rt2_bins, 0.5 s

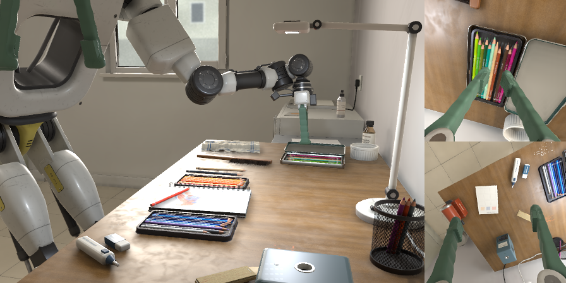R 520 -402 332, 0 0 -100, 0 100 0, 124. L 590 535 70, 15 -15 -98, -21 96 -18, 22. Camera 952 -764 332, -47 86 -20, 88 48 0

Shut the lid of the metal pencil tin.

0 128 128 128 128 128 128 0 126 223 131 85 93 142 193
